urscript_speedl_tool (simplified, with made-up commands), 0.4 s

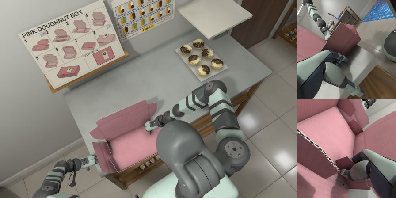R -65 1172 464, -9 98 15, -98 -7 -17, 0, tips 11 35 104, 15 45 105, 3 43 105, -10 41 101. L -368 1164 265, 17 98 10, -87 19 -45, 77, tips 13 11 103, 18 -79 105, 3 -78 105, -10 -79 102. Base. Camera 1987, -6 86 50, 100 7 0

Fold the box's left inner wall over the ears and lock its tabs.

right: speedl(in_tool([0.000, -0.001, 0.000, 0.00, 0.00, 0.00]), a=5)
right: rq_move(255)
right: set_thumb([0.003, -0.001, 0.000])
right: set_index([-0.001, -0.004, -0.003])
right: set_middle([0.000, 0.000, 0.000])
right: set_ring([0.000, 0.000, 0.000])
left: speedl(in_tool([0.001, -0.074, -0.020, 0.17, 0.00, -0.01]), a=5)
left: rq_move(99)
left: set_thumb([0.000, -0.031, 0.000])
left: set_index([0.000, 0.026, 0.000])
left: set_middle([0.000, 0.022, 0.000])
left: set_ring([0.000, 0.022, 0.000])
set_base([0.000, 0.000, 0.000])
